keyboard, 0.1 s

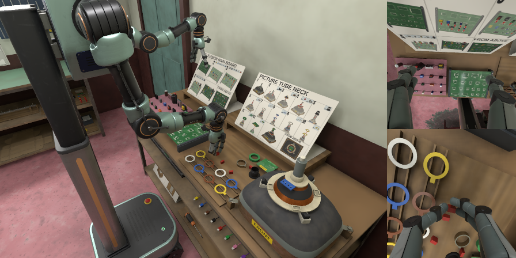R 80 705 844, 2 99 11, 59 -10 80, 8, tips 0 -15 145, 12 5 146, -12 15 147. L 16 422 1330, 0 100 0, 53 0 -85, 126, tips 0 75 145, 12 -74 147, -12 -74 147. Base. Camera 760, -2 56 83, 100 4 0

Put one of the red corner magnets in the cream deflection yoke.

R> d9 r9 s11 e2 l1 x8
